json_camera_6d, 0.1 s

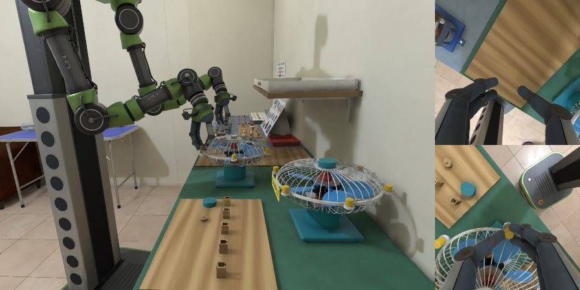R -54 2 946, -1 97 22, -76 -15 63, 5, tips 0 -12 145, 12 11 147, -12 10 147. L 28 -117 1320, 3 97 25, 45 21 -87, 32, tips 0 25 145, 12 -24 146, -12 -24 146. Base. Camera 407, -3 -97 -25
{"right": {"position": [-0.054, 0.002, 0.946], "rotation": [-0.647, 0.163, -0.744, -0.762, -0.154, 0.629], "gripper": 0.005, "thumb": [0.000, -0.012, 0.145], "index": [0.012, 0.011, 0.147], "middle": [-0.012, 0.010, 0.147]}, "left": {"position": [0.028, -0.117, 1.320], "rotation": [0.894, -0.142, 0.426, 0.448, 0.213, -0.868], "gripper": 0.032, "thumb": [0.000, 0.025, 0.145], "index": [0.012, -0.024, 0.146], "middle": [-0.012, -0.024, 0.146]}, "base": [0.000, 0.000, 0.000]}

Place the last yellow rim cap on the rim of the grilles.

{"right": {"position": [-0.054, 0.008, 0.947], "rotation": [-0.647, 0.155, -0.746, -0.762, -0.156, 0.629], "gripper": 0.000, "thumb": [0.000, -0.005, 0.143], "index": [0.012, 0.003, 0.144], "middle": [-0.012, 0.006, 0.145]}, "left": {"position": [0.028, -0.118, 1.320], "rotation": [0.894, -0.142, 0.426, 0.448, 0.213, -0.868], "gripper": 0.032, "thumb": [0.000, 0.025, 0.145], "index": [0.012, -0.024, 0.146], "middle": [-0.012, -0.024, 0.146]}, "base": [0.000, 0.000, 0.000]}
